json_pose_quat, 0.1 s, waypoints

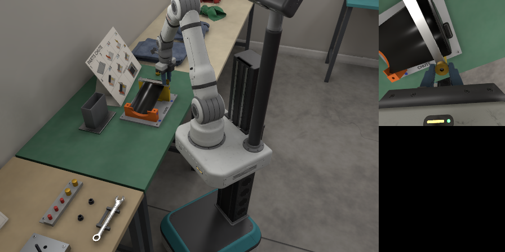R 1 -465 141, 0 0 -100, -93 -36 0, 29. Base. Camera 688 864 1134, -40 -64 -66, -85 53 0
{"arm": {"position": [0.001, -0.465, 0.141], "rotation": [0.000, -0.825, 0.565, -0.002], "gripper": 0.029}, "base": [0.000, 0.000, 0.000]}

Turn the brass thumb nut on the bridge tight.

{"arm": {"position": [0.001, -0.466, 0.142], "rotation": [-0.001, -0.458, 0.889, -0.001], "gripper": 0.000}}
